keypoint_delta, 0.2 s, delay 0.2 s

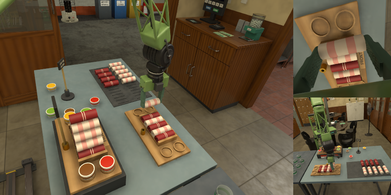R 68 511 645, 0 100 0, 87 0 49, 77. Base. Camera 595, 6 60 80, 100 -9 0

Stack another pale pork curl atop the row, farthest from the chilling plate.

R535500411504500504497500497 B500500500
